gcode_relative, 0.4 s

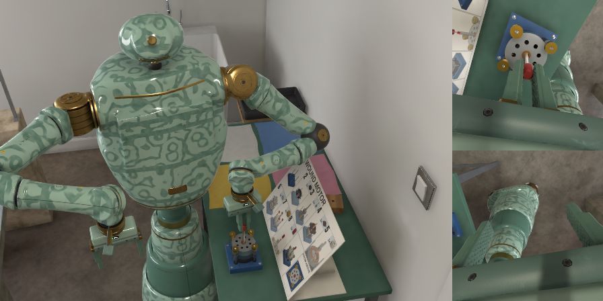R 354 -208 315, 0 1 -100, 1 -100 -1, 98. L 241 182 169, 12 -1 -99, 2 -100 1, 13. Base. Camera 1215 -180 1335, -74 23 -63, 32 95 -2

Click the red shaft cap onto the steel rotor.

T2 G91 G1 X0.3 Y-0.1 Z-5.7 A0.0 B0.0 C0.0 S7.8
